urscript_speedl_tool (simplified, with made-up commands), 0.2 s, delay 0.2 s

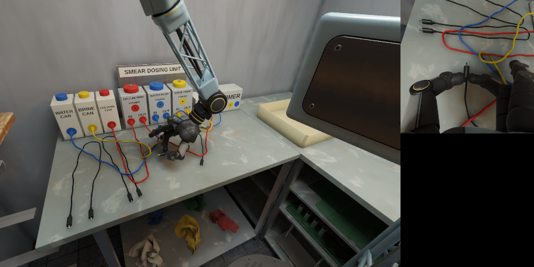R -104 485 563, -60 78 -18, -45 -14 88, 5, tips 0 -17 158, 30 100 174, 0 11 161, -30 109 170. Camera 1332, 4 56 83, 100 -7 0

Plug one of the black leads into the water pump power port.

speedl(in_tool([0.037, 0.136, -0.030, -0.71, -0.15, 0.82]), a=5)
rq_move(255)
set_thumb([0.000, 0.017, -0.014])
set_index([0.000, 0.000, 0.000])
set_middle([0.000, -0.030, -0.030])
set_ring([0.000, -0.012, 0.009])
